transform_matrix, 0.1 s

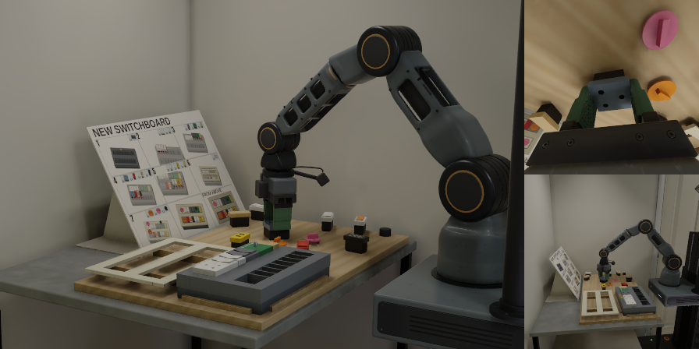R 534 -103 55, 1 0 -100, -75 66 0, 49. Base. Camera -374 1537 504, 49 -85 -18, -86 -50 1
matrix: -0.661 -0.751 0.006 0.534 -0.751 0.661 0.002 -0.103 -0.005 -0.003 -1.000 0.055; gripper: 0.049
base: 0.000 0.000 0.000

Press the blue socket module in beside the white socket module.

matrix: -0.661 -0.751 0.006 0.534 -0.751 0.661 0.002 -0.103 -0.005 -0.003 -1.000 0.072; gripper: 0.039
